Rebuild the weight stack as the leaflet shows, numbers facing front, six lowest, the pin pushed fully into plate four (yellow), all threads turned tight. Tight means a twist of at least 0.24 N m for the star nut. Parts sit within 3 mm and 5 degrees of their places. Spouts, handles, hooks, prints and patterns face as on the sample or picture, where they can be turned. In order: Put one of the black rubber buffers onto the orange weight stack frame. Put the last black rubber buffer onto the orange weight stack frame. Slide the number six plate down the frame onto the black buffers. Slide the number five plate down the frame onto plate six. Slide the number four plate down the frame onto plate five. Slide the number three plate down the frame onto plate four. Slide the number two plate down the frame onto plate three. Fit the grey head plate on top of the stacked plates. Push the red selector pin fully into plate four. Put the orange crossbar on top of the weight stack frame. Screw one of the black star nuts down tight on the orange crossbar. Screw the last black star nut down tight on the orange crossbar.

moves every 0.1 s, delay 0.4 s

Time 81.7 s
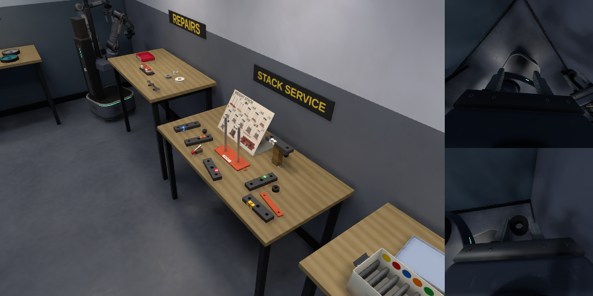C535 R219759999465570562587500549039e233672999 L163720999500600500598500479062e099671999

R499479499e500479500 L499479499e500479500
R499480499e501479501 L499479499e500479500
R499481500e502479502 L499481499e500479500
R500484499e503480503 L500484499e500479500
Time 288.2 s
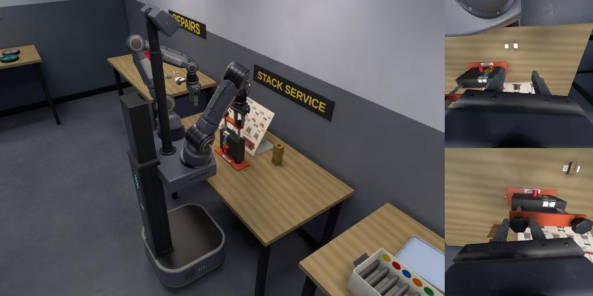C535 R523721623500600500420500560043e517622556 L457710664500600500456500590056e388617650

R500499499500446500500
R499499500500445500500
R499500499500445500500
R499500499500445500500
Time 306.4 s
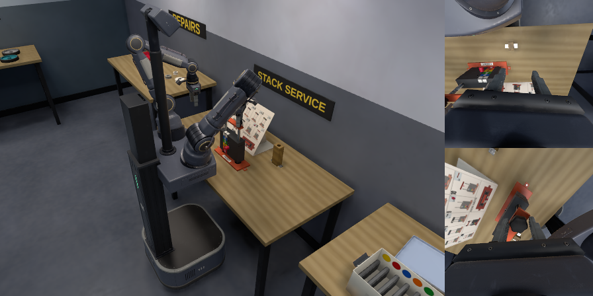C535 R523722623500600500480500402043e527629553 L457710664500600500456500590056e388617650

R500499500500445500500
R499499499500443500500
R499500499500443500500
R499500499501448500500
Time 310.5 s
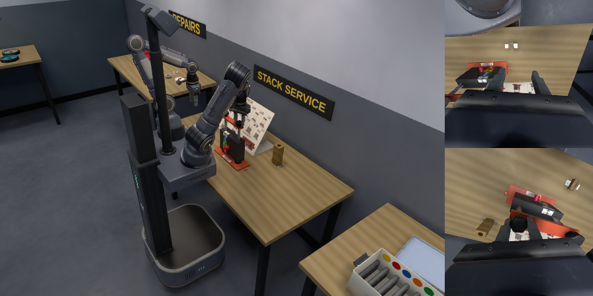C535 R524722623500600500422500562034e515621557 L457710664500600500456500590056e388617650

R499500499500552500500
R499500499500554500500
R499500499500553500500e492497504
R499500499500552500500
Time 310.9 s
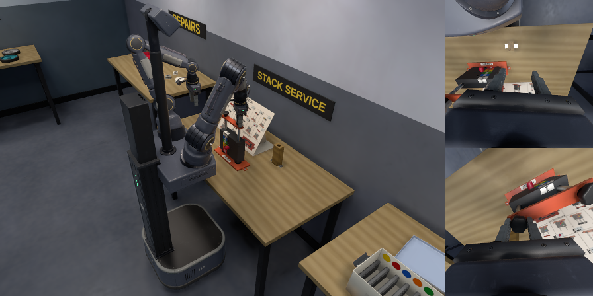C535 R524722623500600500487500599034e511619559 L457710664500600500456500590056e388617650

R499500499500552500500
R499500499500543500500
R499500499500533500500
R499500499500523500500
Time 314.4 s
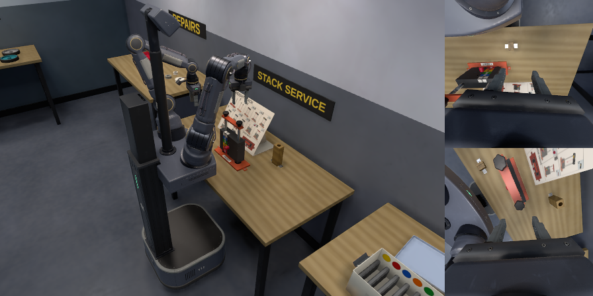C535 R523688623500600500597500524056e496613551 L457710664500600500456500590056e388617650

hold
hold
hold
hold
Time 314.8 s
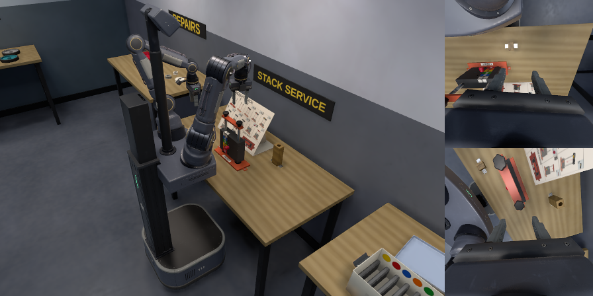C535 R523688623500600500597500524056e496613551 L457710664500600500456500590056e388617650

done
